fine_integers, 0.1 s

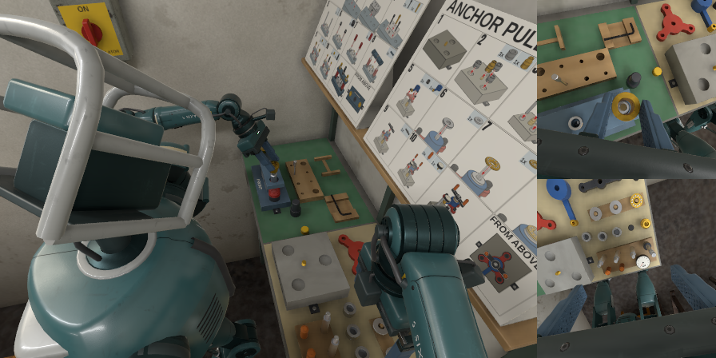R 383 -97 1122, 0 0 -100, 0 -100 0, 110. L 307 428 1002, 50 -26 -82, -46 -89 0, 35. Base. Camera 202 -268 1605, 9 72 -69, 99 -16 -3
38277,-9694,112224,-31411,24,-7,11000,30727,42815,100176,27915,-6794,8666,3520,0,0,0

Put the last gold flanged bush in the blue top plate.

38302,-9676,112196,-31410,25,-3,11000,30727,42815,99375,27906,-6800,8682,2319,0,3,0
